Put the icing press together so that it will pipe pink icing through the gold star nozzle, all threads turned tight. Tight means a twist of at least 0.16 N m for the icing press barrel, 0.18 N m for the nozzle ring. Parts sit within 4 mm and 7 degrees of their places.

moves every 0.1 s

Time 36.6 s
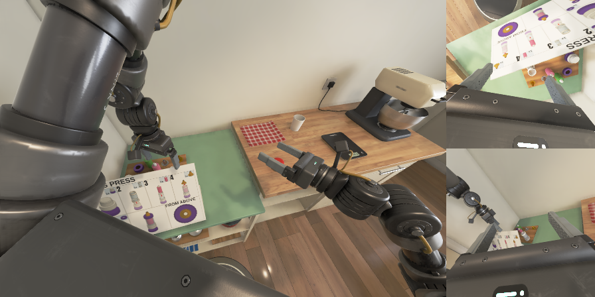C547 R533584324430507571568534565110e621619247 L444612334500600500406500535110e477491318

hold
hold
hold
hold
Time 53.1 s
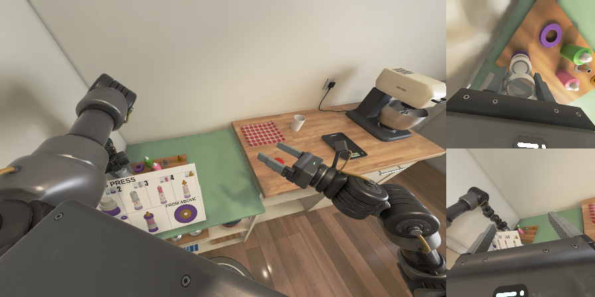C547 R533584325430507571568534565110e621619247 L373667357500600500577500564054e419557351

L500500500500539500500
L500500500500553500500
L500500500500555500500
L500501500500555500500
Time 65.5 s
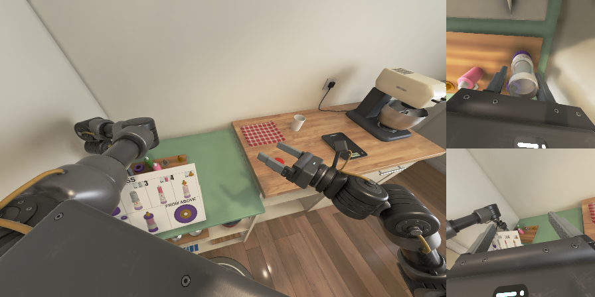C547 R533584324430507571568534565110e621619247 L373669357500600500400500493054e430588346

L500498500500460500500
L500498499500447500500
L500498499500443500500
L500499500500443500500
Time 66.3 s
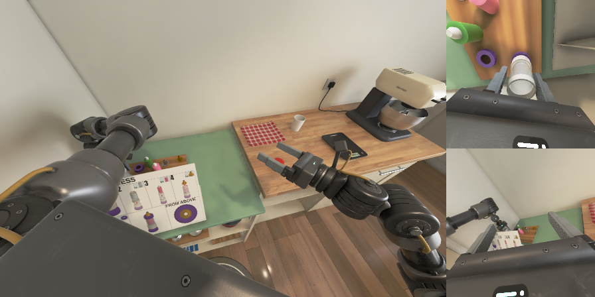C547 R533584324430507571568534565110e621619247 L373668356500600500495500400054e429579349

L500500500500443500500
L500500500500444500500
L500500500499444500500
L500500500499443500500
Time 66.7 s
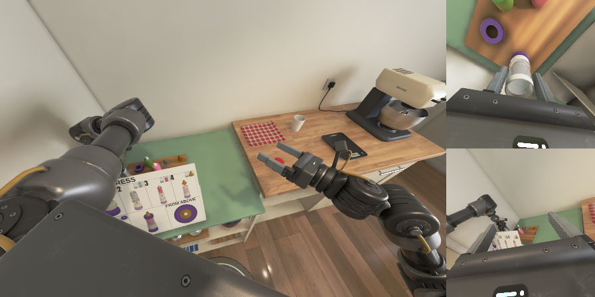C547 R533584324430507571568534565110e621619247 L373668357500600500565499424054e427574350

L500499500500443501500
L500499499500443501500
L500499500500443500500
L500500500500444500500
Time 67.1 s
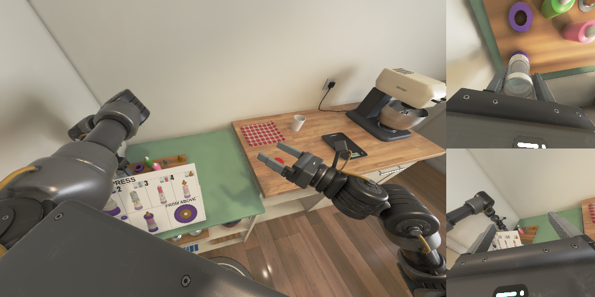C547 R533584325430507571568534565110e621619247 L373668357500600500599500490054e425568351

L500500500500462500460
L500500500500502500460
L500500500500537500460
L500500500500554500460
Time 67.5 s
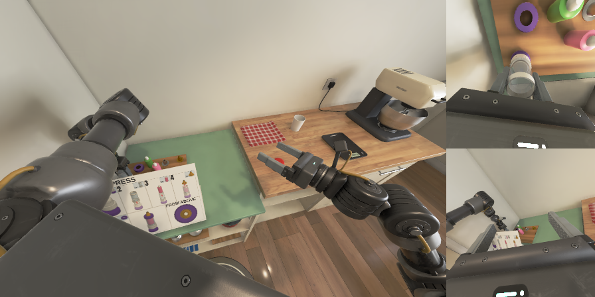C547 R533584325430507571568534565110e621619247 L373668357500600500598500482046e425567351

L501501500500557500490
L500503500500557500490
L501506500500557500490
L501508500500557500500
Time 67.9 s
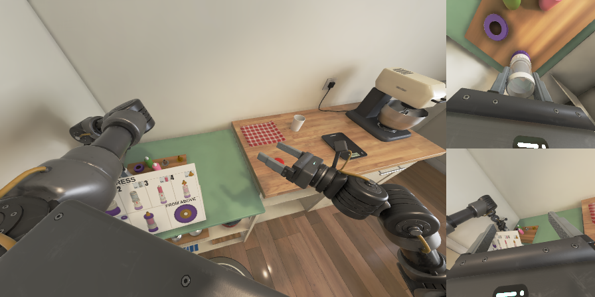C547 R533584325430507571568533565110e621619248 L373668357500600500559500419045e427574351

L501509500500557500500
L500509500500556500500
L500509500499556500500
L500510500499556500500
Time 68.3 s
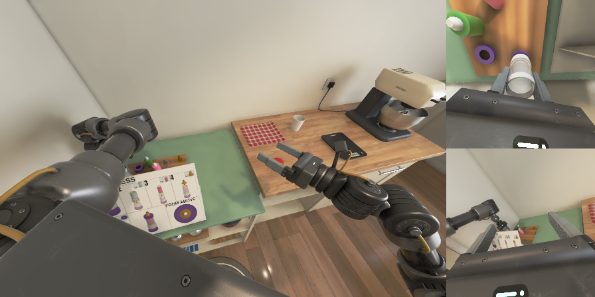C547 R533584325430507571568534565110e621620248 L372668357500600500487500401045e428581349

L500510500500556500500
L501510500500557500500
L501510500500557500500
L501510500499557500500
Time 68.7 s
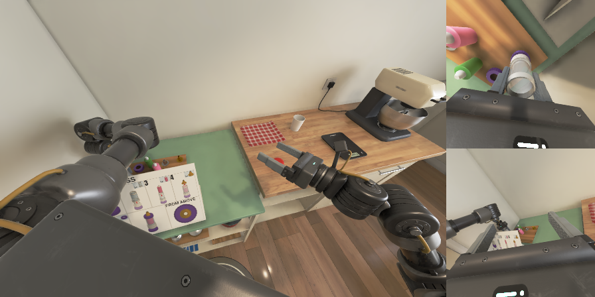C547 R533584325430507571568534565110e621620248 L372669357499600500423500436045e429587348

L500510500499557499500
L501510500500556499500
L501510500500540499500
L501510500500520500500
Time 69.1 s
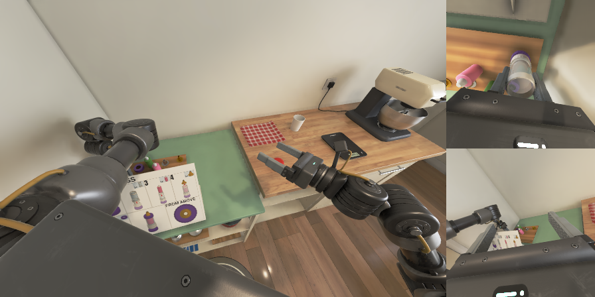C547 R533584325430507571568534565110e621620248 L372669357500600500400500492045e429589347

L498502501500495500500
hold
hold
L498502501
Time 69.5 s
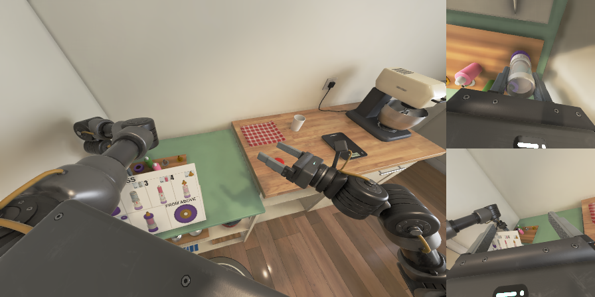C547 R533584325430507571568534565110e621619248 L373668357501600500401501486045e429588347

hold
L498502501501499501520
L498501501
L498500501e500494502
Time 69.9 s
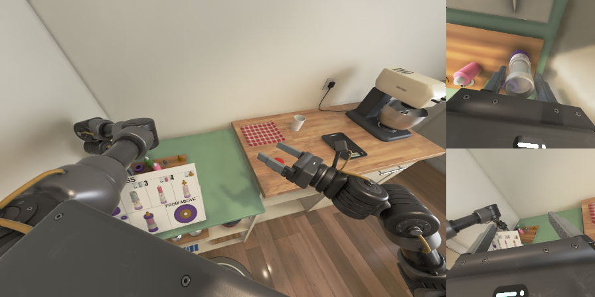C547 R533584324430507571568534565110e621619247 L372669357500600500401500486065e429588346

hold
L500498500500500500500
hold
hold
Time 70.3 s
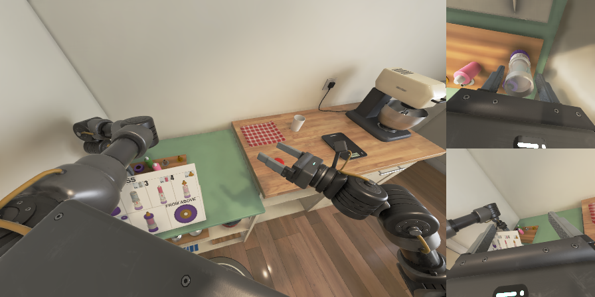C547 R533584325430507571568534565110e621620247 L372669357500600500401500486065e429587347

hold
hold
hold
hold
L501488500e501489504
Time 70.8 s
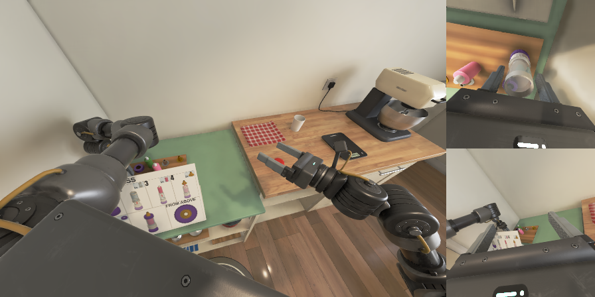C547 R533584324430507571568534565110e621620247 L372669357500600500401500485065e429587347

L501476500e501474509
L501460501e502456513
L503453501500499500500e504445513
L510457505501492499500e506440511
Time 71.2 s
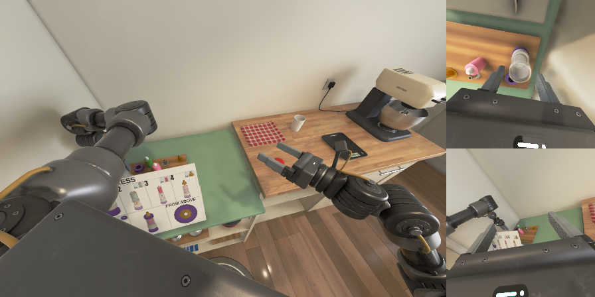C547 R533584324430507571568534565110e621619247 L373655357500600501401500485065e430572351

L517470509502484498495e508445507
L521486512503474497500e507453503
L520497513504467496493e504467501
L518505512505462495500e502480500
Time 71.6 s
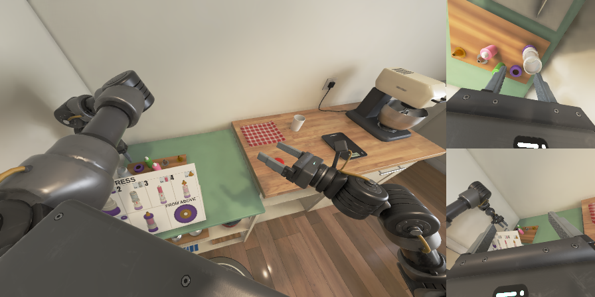C547 R533584325430507571568534565110e621619248 L380648361503600505410505456058e432554353

L517508511505461494497
L517509511505462493500
L517509511505462492497
L517508511505462491500
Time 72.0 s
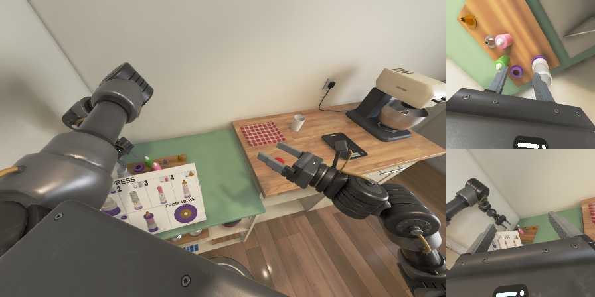C547 R533584324430507571568534565110e621619248 L386651365506599514444515418052e433550353

L517508511504463490497e495491499
L516509511503463489500
L516509511503463488497
L517509510503463488500
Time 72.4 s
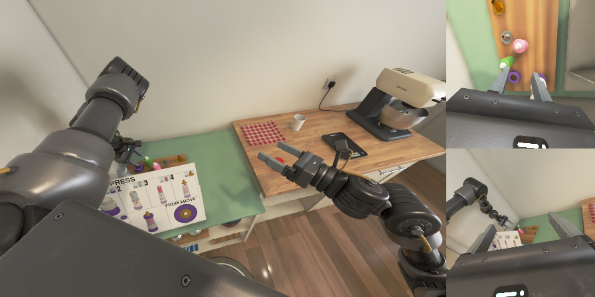C547 R533583324430507571568534565110e622619248 L393654370511597523493524403046e431547353

L517509510502463487497
L516509510502464486500
L516509511502464485500e499508501
L515510510501464485500e510519503
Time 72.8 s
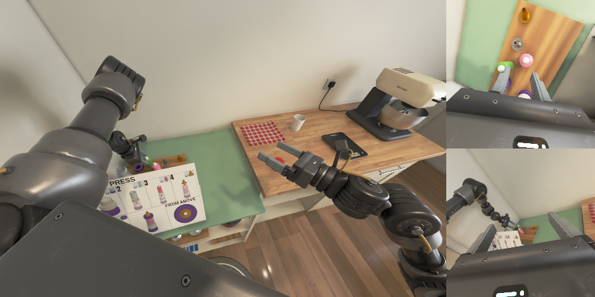C547 R533584325430507571568534565110e621619248 L399658374515594532543523413043e430548353

L515511509501464484500e515524503
Re501501501 L513513508500466483500e511526501
L510512507500469484500e506523500
L506511505500476487500e502519499
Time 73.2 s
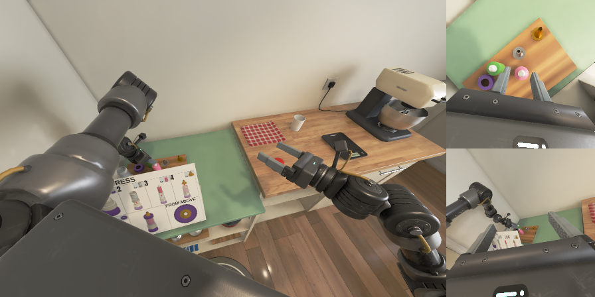C547 R533584324430507571568534565110e621619248 L404663377518590540581509442043e434557353

L503509502500483490500e501517499
L501505500501489494500e501511499
L500503499500493496500
hold
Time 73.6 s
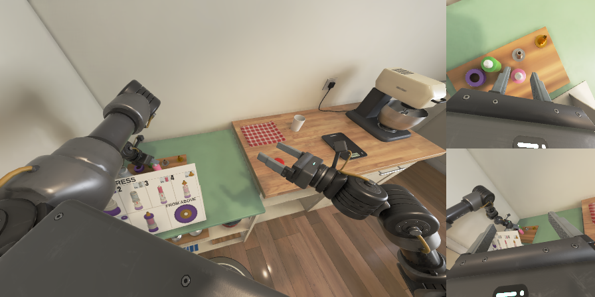C547 R533584325430507571568533565110e621620247 L405666378520588543591500458043e435562353

L500501500
hold
hold
hold
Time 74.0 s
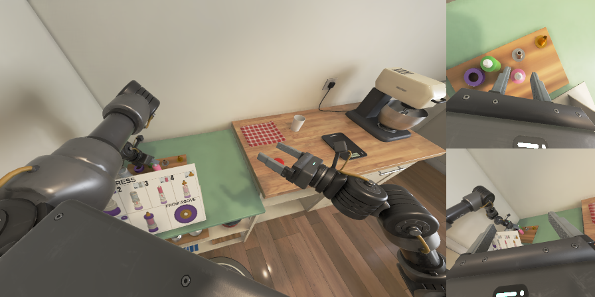C547 R533584324430507571568534565110e621620247 L405666377520588543591500458043e435562353

L500506500501500500495
L499511500501500501492
L499514500
L499512500e502515498
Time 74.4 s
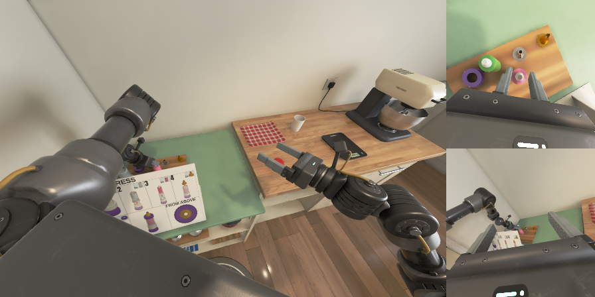C547 R533584324430507571568534565110e621620247 L405670378519588544591501458035e434565353

L500508500e503514498
L500505500500501500500e501508499
Le501502500
hold
hold
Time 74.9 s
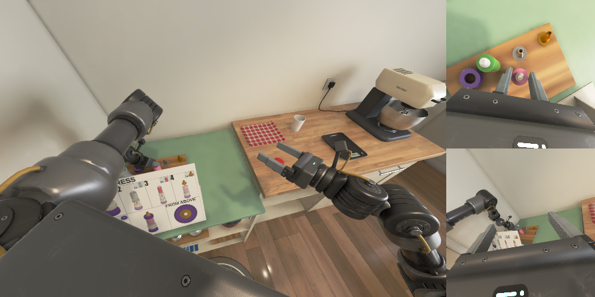C547 R533584325430507571568534565110e621619247 L405672378520588544591501458035e435568352

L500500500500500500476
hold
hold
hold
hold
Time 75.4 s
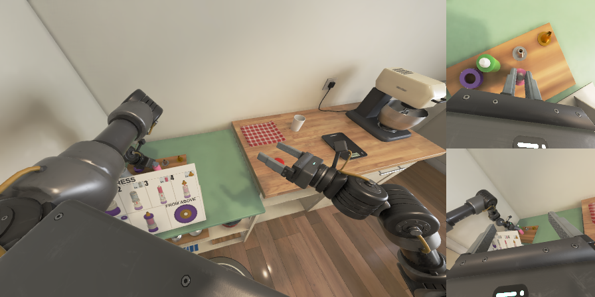C547 R533584325430507571568534565110e621619247 L405672378520588544591501458018e435568352

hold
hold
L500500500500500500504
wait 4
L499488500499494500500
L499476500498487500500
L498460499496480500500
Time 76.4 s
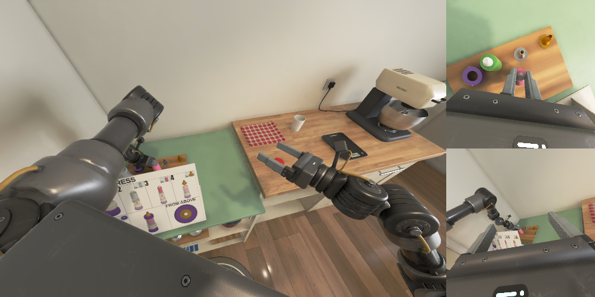C547 R533584324430507571568534565110e622619247 L405668378517588544594500465019e438564352

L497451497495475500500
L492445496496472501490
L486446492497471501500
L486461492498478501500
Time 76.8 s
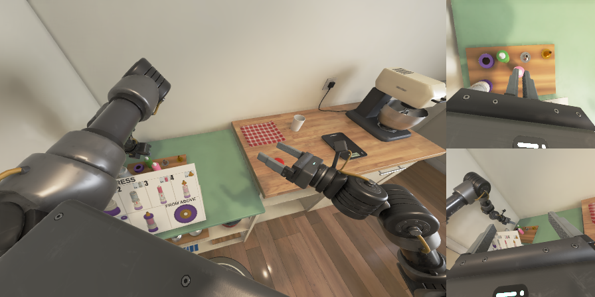C547 R533584325430507571568534565110e621619247 L401648376501590543600500499008e447546353

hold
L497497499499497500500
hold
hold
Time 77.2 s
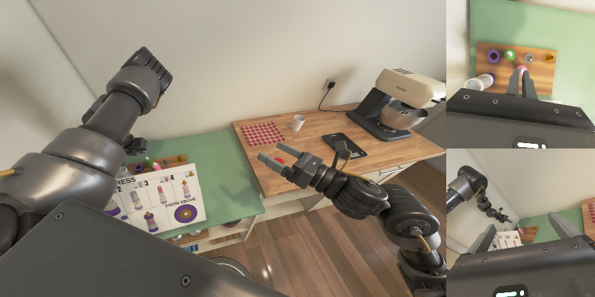C547 R533584324430507571568534565110e621619247 L399644375496591541600500509008e450542352

L500500500500500500505
hold
L501506500501502500511
L504517502501506500500
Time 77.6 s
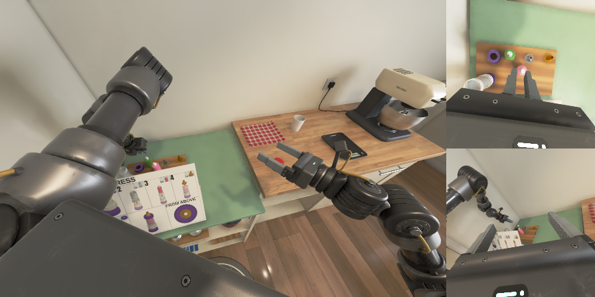C547 R533584325430507571568534565110e621619247 L399644375497591542600500508020e449542352

L506531505502511500514
L508542506504514500500
L508543506505514500507
L507537504504512500500
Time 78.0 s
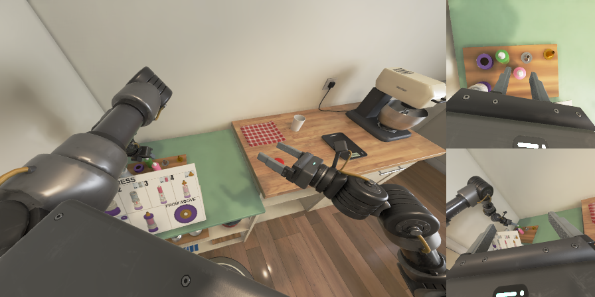C547 R533584324430507571568534565110e621619247 L402658377504589545600500492040e446555353

L505524503503509500500
L503514501502506500500
L502507501
L501503500
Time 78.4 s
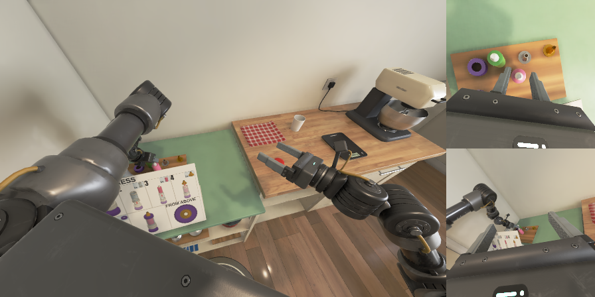C547 R533584325430507571568534565110e621619247 L404665378508588547599500483040e444563353

L500500500500500500503
hold
hold
hold
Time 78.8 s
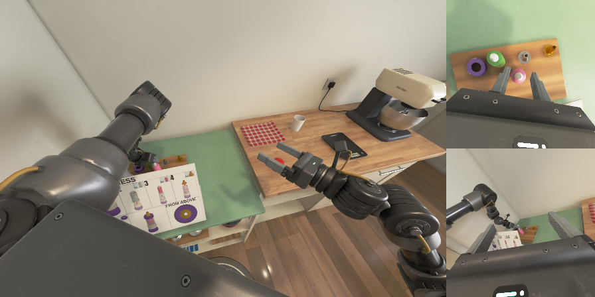C547 R533584325430507571568534565110e621619247 L404665378508588547599500483043e444563353

hold
L500507500500500500495
L500513500500500500492
L500515500
L500512500e502513498
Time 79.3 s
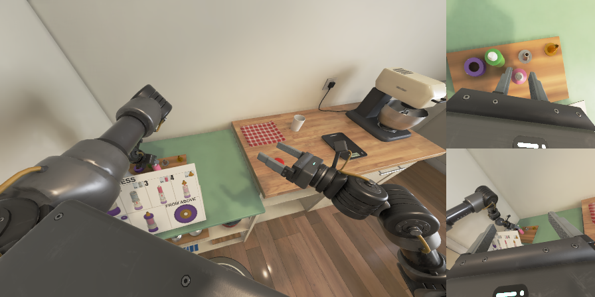C547 R533584324430507571568534565110e621619247 L404669378508588547599500483035e443566352

L500508500e504512498
L500505500e505511498
Le505507499
L501501500
